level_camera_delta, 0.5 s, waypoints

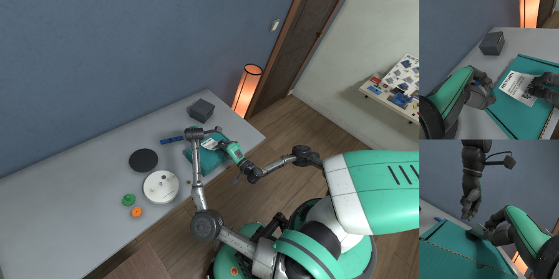R 167 780 581, -54 57 62, -35 -82 44, 0, tips 15 42 123, 23 51 125, 6 52 125, -10 43 56, -22 42 51. L 64 786 606, 20 98 2, 22 -2 -98, 15, tips 15 -31 124, 24 -61 125, 7 -62 125, -10 -41 66, -22 -39 60. Base. Camera 904, 12 78 62, 99 -15 0

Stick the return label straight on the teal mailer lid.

R505524494500500500500t502515494i498490495m499491496r500499500l501500500 L550488526475514517498t500498499i500500500m500501500r500500500l500500500 B500500500
